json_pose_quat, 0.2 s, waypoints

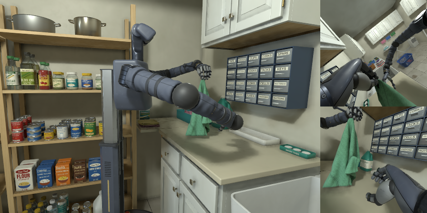R 542 -48 1042, -20 70 -69, 50 68 54, 43, tips 15 18 125, 21 76 125, 4 76 125, -12 76 122, -27 78 110. L 451 146 1311, 10 -55 -83, -16 82 -56, 0, tips 14 -40 125, 21 -51 126, 4 -49 125, -13 -47 122, -28 -49 109. Base. Camera 288 -1078 1286, -9 99 -13, 100 10 1
{"right": {"position": [0.542, -0.048, 1.042], "rotation": [0.192, -0.206, -0.895, -0.345], "gripper": 0.043, "thumb": [0.015, 0.018, 0.125], "index": [0.021, 0.076, 0.125], "middle": [0.004, 0.076, 0.125], "ring": [-0.012, 0.076, 0.122], "little": [-0.027, 0.078, 0.110]}, "left": {"position": [0.451, 0.146, 1.311], "rotation": [0.026, -0.093, 0.952, -0.289], "gripper": 0.000, "thumb": [0.014, -0.040, 0.125], "index": [0.021, -0.051, 0.126], "middle": [0.004, -0.049, 0.125], "ring": [-0.013, -0.047, 0.122], "little": [-0.028, -0.049, 0.109]}, "base": [0.000, 0.000, 0.000]}

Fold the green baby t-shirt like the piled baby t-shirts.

{"right": {"position": [0.546, -0.046, 1.048], "rotation": [0.269, -0.233, -0.878, -0.320], "index": [0.021, 0.075, 0.125]}, "left": {"position": [0.441, 0.140, 1.313], "rotation": [0.000, -0.005, 0.956, -0.293], "thumb": [0.017, -0.056, 0.119], "index": [0.020, -0.040, 0.122], "middle": [0.005, -0.046, 0.124], "ring": [-0.013, -0.048, 0.122], "little": [-0.028, -0.050, 0.109]}}
